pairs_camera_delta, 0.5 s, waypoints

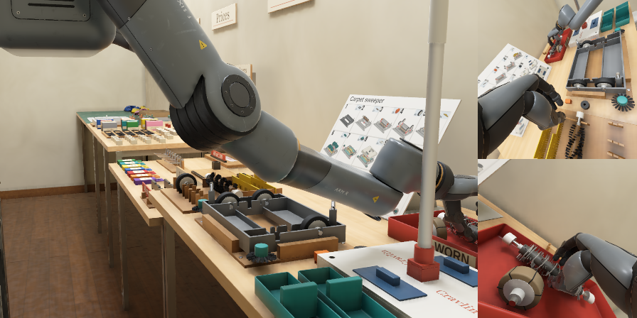R 429 123 862, 43 87 25, 87 -47 15, 33, tips 17 22 123, 26 72 125, 6 72 124, -14 43 56. L -9 -34 1188, -1 99 16, -89 -8 44, 12, tips 17 -33 123, 25 -61 125, 6 -61 124, -13 -40 66. Base. Camera 1130, 0 -99 -16

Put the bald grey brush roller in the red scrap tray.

R: position x=+0 y=+14 z=+2 rotation rx=+0.1 ry=-0.4 rz=-0.2 grip=-1 thumb thumb_x=+0 thumb_y=-1 thumb_z=+0 index index_x=+0 index_y=+1 index_z=+0 middle middle_x=+0 middle_y=+1 middle_z=+0 ring ring_x=+0 ring_y=+0 ring_z=+0 | L: position x=+0 y=+0 z=-1 rotation rx=-0.1 ry=+0.3 rz=-0.1 grip=+1 thumb thumb_x=+0 thumb_y=+0 thumb_z=+0 index index_x=+0 index_y=-1 index_z=+1 middle middle_x=+0 middle_y=+0 middle_z=+0 ring ring_x=+0 ring_y=+0 ring_z=+0 | base forward=+0 left=+0 turn_left=+0.0
